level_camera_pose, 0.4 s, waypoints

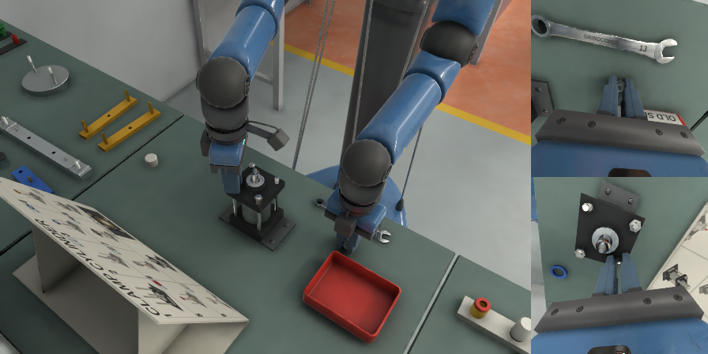R -66 620 549, 0 100 0, -12 0 -99, 12. L 153 735 493, 0 100 0, 81 0 -59, 12. Base. Camera 1599, -1 74 67, 100 1 0
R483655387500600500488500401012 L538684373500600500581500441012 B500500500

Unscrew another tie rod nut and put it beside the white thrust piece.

R483655387500600500561500421000 L538684373500600500581500441027
